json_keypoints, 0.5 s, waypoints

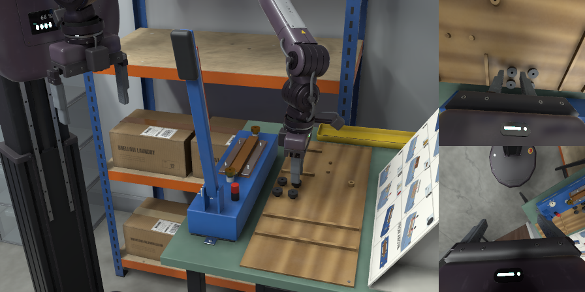R 267 -32 325, 0 0 -100, 0 100 0, 110. L 378 415 37, 0 0 -100, 47 -88 0, 34. Base. Camera 1037 -448 676, -65 60 -46, 69 72 -3
{"right": {"points": [267.7, -32.1, 444.6, 267.4, -97.4, 324.8, 267.4, 32.6, 324.4]}, "left": {"points": [378.1, 414.8, 157.0, 390.5, 391.0, 36.9, 364.8, 438.7, 37.1]}, "base": [0.0, 0.0, 0.000]}

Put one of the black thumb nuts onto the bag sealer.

{"right": {"points": [267.9, -32.0, 444.7, 267.5, -97.4, 324.9, 267.5, 32.6, 324.5]}, "left": {"points": [378.4, 414.6, 141.1, 390.9, 390.8, 21.1, 365.2, 438.5, 21.2]}}
